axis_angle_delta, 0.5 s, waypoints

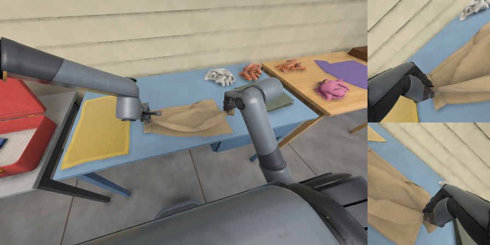R 484 -329 961, 6 0 -100, 100 0 6, 0, tips 15 38 124, 24 50 125, 6 51 125, -13 48 121. L 548 59 919, 5 -1 -100, -100 7 -5, 0, tips 16 -38 124, 24 -53 126, 6 -53 125, -13 -48 121. Base. Head -14 52. Camera 123 -19 1390, 60 -15 -78, -25 -97 0

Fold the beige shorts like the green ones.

right position: 4.8 -1.2 6.0; rotation: -0.29 -0.96 0.01 0.2; thumb: 0.5 3.0 -1.4; index: -0.2 -1.8 -0.8; middle: 0.0 -0.9 -0.4; ring: 0.0 0.0 0.0
left position: 4.4 0.9 3.0; rotation: 0.08 1.00 0.03 0.4; thumb: 0.5 -3.2 -1.6; index: -0.2 2.0 -0.9; middle: 0.0 0.8 -0.5; ring: -0.1 -0.1 0.0
base: 0.0 0.0 0.0
head: -0.2 0.0
